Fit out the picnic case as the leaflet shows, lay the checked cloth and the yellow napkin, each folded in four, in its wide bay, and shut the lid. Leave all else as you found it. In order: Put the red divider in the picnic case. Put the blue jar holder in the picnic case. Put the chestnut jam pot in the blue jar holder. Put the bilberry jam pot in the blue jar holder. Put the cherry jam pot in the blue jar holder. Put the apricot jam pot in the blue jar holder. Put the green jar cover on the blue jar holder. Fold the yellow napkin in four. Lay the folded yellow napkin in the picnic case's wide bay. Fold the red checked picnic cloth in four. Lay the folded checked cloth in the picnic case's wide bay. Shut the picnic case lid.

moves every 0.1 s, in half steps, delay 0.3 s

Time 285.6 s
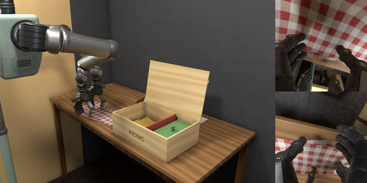C519 R418643578501600505413499549064t500458645i523540647m500540647r477540647e466539531 L432643603495600495587502451065t500542645i523460647m500460647r477460647e379525627

R499498499 B503505495
B511515484
B521527470
B529536459
B532541454
B532541455
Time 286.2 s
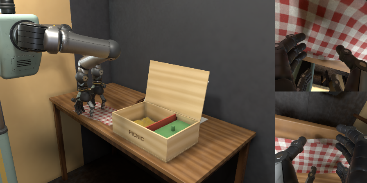C519 R421643582502600506416498554064t500458645i523540647m500540647r477540647e466539532 L436642606495600496584502445065t500542645i523460647m500460647r477460647e384525633

B528536461
B520526470
B510513484
hold
hold
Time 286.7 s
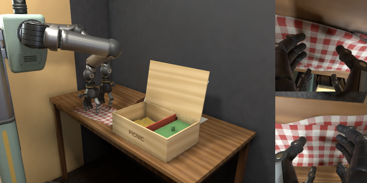C519 R428643595502600504424499565064t500458645i523540647m500540647r477540647e466539539 L447643617495600496576501435065t500542645i523460647m500460647r477460647e400525651

hold
hold
hold
hold
hold
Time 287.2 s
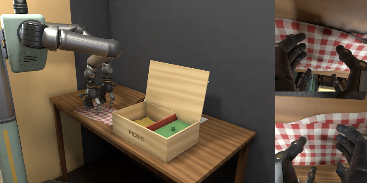C519 R428643594503600505425499566064t500458645i523540647m500540647r477540647e466539538 L447643616495600496575502434065t500542645i523460647m500460647r477460647e401525651

hold
hold
hold
R500514507 L498514503
R506540518500498500500 L495538509501498498500
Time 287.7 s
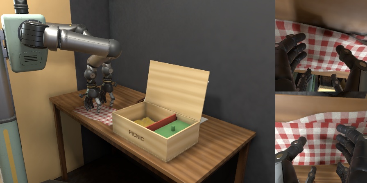C519 R428643594502600505425499566064t500458645i523540647m500540647r477540647e466539539 L447643616495600496575502434065t500542645i523460647m500460647r477460647e401525651

R506546518 L493546508
R502536508500498500500 L496536502501498498500
R499524502 L497518501
R497518498i500501500 L497508498
L498508499
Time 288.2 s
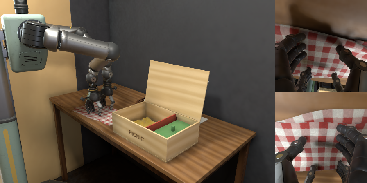C519 R430651598502600505424499565064t500458645i523540647m500540647r477540647e464544541 L447651618495600497576501435065t500542645i523460647m500460647r477460647e401531650

R499512495m500502500 L498510499
R499508495i500503501r500501499 L497510501
Rm500503500 L497508501t500501500
R498506496 L497506501
Rt500499499
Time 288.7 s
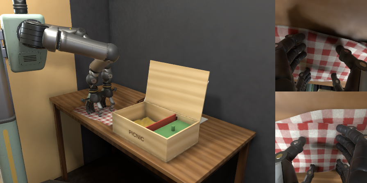C519 R430652598502600506424498565064t500458645i523540646m500540646r477540647e464545540 L447652617496600497576501435064t500542645i523459646m500459647r477460647e401531650

R498506496 Lt500502500
Ri500503502
Rt500500499i500502502m500501501 Lt500501500
Rt500504500i500497501m500496500r500496500 Lt500496500i500504500m500504500r500504500
R498504496t500505500i500495500m500495500r500495500 L497504501t500495500i500505500m500505500r500505500
Rt500505501m500495500
Rt500505500i500495500m500495500r500495500 L497502501t500495500i500505500m500505500r500505500
Rt500505500m500495500r500495500 Lt500495500i500505501m500505500r500505500
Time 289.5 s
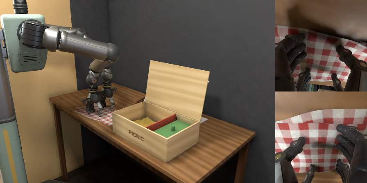C519 R430652598501600506424497565063t500459644i523539646m500540647r477540646e464545540 L447652618496600497576501435063t500541645i523459646m500460647r477461647e402531650

Rt500505500i500495500m500495500 Lt500495500i500505501m500505500r500505500
Ri500495501m500495500r500495501 L498504499t500495500m500505500r500505500
Rt500504501m500495500r500496501 Lt500495500i500505500m500505500r500505500
Rt500504500i500495501m500495500r500495500 Lt500495500m500505500r500505500
R500504496t500505500m500495500r500495500 Lt500495500i500505500m500505500r500506500
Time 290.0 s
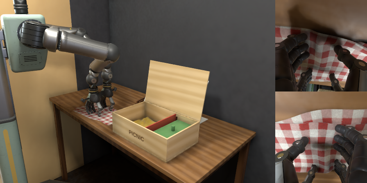C519 R429652598501600506424498565051t500465645i523536646m500534647r477533646e464545540 L447652618496600497576502435051t500536645i523464647m500467647r477468647e402531650

Rt500505500m500495500r500494500 L497502498t500495500i500505500m500505500r500505500
Rt500505500i500495500m500495500r500495500 Lt500495500i500505500m500505500r500505500
Rt500505500m500495500r500495500 L498504499t500495500i500505500m500505500r500506500
R500502496t500505500i500495500m500495500r500494500 Lt500495500i500505500m500506500r500506500
Rt500505500m500495500 Lt500495500m500506500r500506500
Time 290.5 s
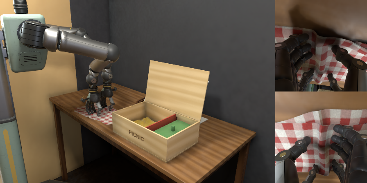C519 R429652598501600505424498565040t500471645i523533646m500528647r477525647e464545540 L447652618496600497576502435040t500531645i523469646m500473647r477476647e402531650

R500504496t500505500i500496500m500495500r500495500 Lt500495500i500504500m500506500r500506500
Rt500505500i500496501m500495500r500494500 Lt500495500i500504500m500506500r500506500
Rt500505500i500496501m500495500r500494500 Lt500495500i500504500m500506499r500506499
Rt500505500i500496501m500495500r500494500 Lt500495500i500504500m500506499r500506499
Rt500505500i500495500m500494500r500494500 Li500504501m500506500r500505500
